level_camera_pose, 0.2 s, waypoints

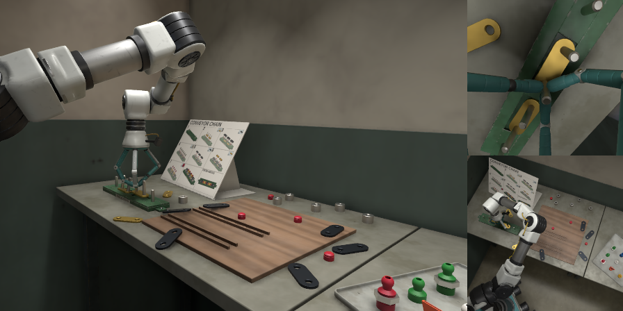R -308 261 1025, 0 100 -3, -74 -2 -67, 6, tips 0 -9 167, 8 4 167, -8 5 167. Base. Camera 285, 0 13 99, 100 -2 0
R423565506500600497426498433006t500500500i500500500m500500500 B500500500

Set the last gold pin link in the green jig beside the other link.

R423566506501600494426497433000t500504497i492496495m508497496
